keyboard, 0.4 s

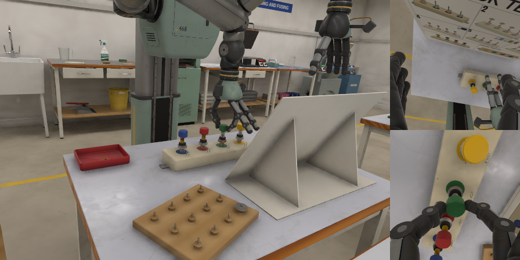R 111 246 848, 0 100 0, 79 0 -62, 23, tips 0 -20 145, 23 104 128, 0 20 147, -23 104 128. L 380 45 799, 0 100 0, -76 0 -65, 126, tips 0 76 145, 23 -74 147, 0 -74 147, -23 -74 147. Base. Camera 357, 2 30 95, 100 -7 0

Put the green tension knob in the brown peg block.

R> a1 w1 q43 x15
